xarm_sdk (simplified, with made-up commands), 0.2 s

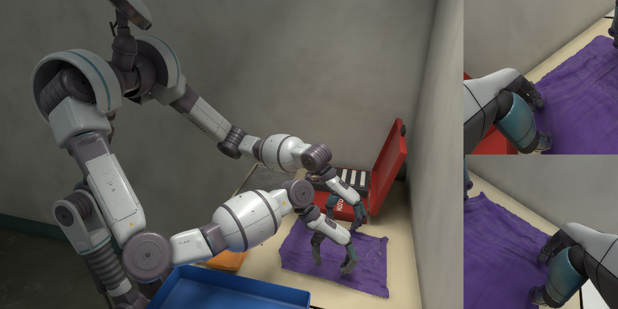R 761 -38 47, 0 0 -100, 100 -4 0, 54, tips 21 21 153, 30 95 154, 6 95 154. L 775 198 48, 0 -1 -100, -100 9 0, 54, tips 22 -21 153, 30 -95 154, 5 -95 155. Base. Camera 805 -1062 802, -31 87 -38, 94 33 0
right.set_servo_cartesian([761.2, -38.1, 47.0, 179.8, -0.1, 87.9])
right.set_gripper_position(384)
right.move_thumb(20.7, 20.7, 153.0)
right.move_index(29.8, 94.8, 154.4)
right.move_middle(5.6, 94.9, 154.5)
left.set_servo_cartesian([775.1, 197.9, 48.0, -179.8, -0.4, -95.0])
left.set_gripper_position(385)
left.move_thumb(21.6, -20.7, 153.0)
left.move_index(29.9, -94.9, 154.5)
left.move_middle(5.4, -95.1, 154.7)
base.move(0.0, 0.0, 0.0)

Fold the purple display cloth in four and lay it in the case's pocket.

right.set_servo_cartesian([759.2, -38.3, 29.0, 179.8, 0.2, 87.7])
right.set_gripper_position(386)
right.move_thumb(20.9, 20.5, 153.0)
right.move_index(29.8, 95.6, 154.4)
right.move_middle(5.6, 94.4, 154.4)
left.set_servo_cartesian([773.1, 197.9, 31.0, -179.8, -0.1, -94.8])
left.set_gripper_position(387)
left.move_thumb(21.8, -20.3, 153.0)
left.move_index(29.9, -94.9, 154.4)
left.move_middle(5.4, -95.2, 154.7)
base.move(0.1, 0.0, 0.0)
